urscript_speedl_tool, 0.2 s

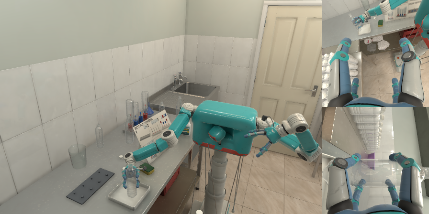R -156 885 1007, 15 0 -99, -70 -71 -11, 81, tips 0 -50 123, 48 0 123, 0 45 123, -44 0 123. L 475 593 963, -69 67 27, 4 -34 94, 126, tips 0 73 123, 73 0 123, 0 -73 123, -73 0 123. Base. Camera 1041, 1 39 92, 100 -1 0

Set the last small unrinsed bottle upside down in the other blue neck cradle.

speedl(in_tool([0.166, 0.165, -0.003, 0.00, 0.00, 0.00]), a=5) # right
rq_move(121) # right
set_thumb([0.000, 0.000, 0.000]) # right
set_index([0.000, 0.000, 0.000]) # right
set_middle([0.000, 0.000, 0.000]) # right
set_ring([0.000, 0.000, 0.000]) # right
speedl(in_tool([0.000, 0.000, 0.000, 0.00, 0.00, 0.00]), a=5) # left
rq_move(0) # left
set_thumb([0.000, 0.000, 0.000]) # left
set_index([0.000, 0.000, 0.000]) # left
set_middle([0.000, 0.000, 0.000]) # left
set_ring([0.000, 0.000, 0.000]) # left
set_base([0.000, 0.000, 0.00])
